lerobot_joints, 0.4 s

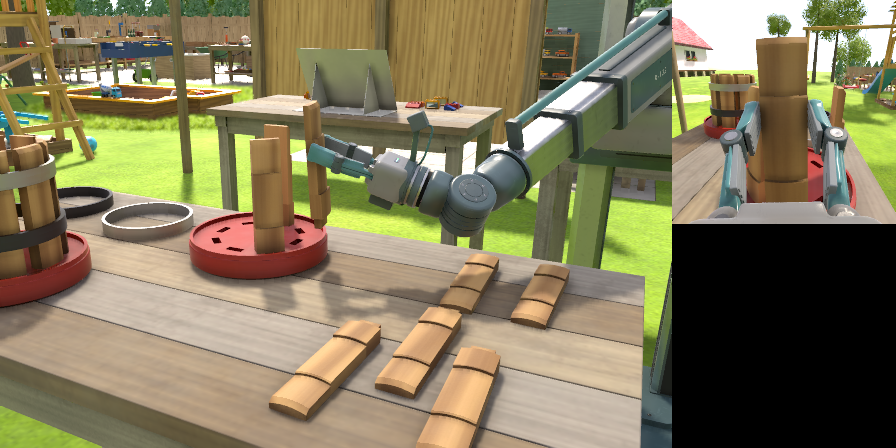R joints 24 71 109 117 60 67 117, 677 -476 189, 16 -94 31, -99 -14 7, 43. Torso joints 634. Base. Camera 1483 -70 372, -86 -41 -32, -43 90 0
{"j1.pos": 23.9, "j2.pos": 70.8, "j3.pos": 109.1, "j4.pos": 116.6, "j5.pos": 59.7, "j6.pos": 66.9, "j7.pos": 117.0, "grip.pos": 45, "t1.pos": 633.8, "forward.pos": 0.0, "left.pos": 0.0, "turn_left.pos": 0.0}

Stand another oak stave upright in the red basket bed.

{"j1.pos": 25.4, "j2.pos": 69.8, "j3.pos": 134.6, "j4.pos": 142.1, "j5.pos": 61.2, "j6.pos": 74.5, "j7.pos": 118.7, "grip.pos": 35, "t1.pos": 633.8, "forward.pos": 0.0, "left.pos": 0.0, "turn_left.pos": 0.0}
